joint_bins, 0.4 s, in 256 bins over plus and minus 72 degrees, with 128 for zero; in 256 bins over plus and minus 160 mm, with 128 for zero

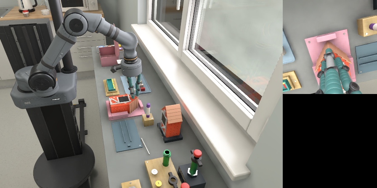R joints -34 -59 31 93 -17 61 -44, 171 498 919, 0 7 -100, 86 50 3, 22. Torso joints 710. Camera 1037 318 1557, -79 20 -58, 24 97 1

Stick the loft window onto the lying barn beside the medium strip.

128 128 128 128 128 127 129 40 128
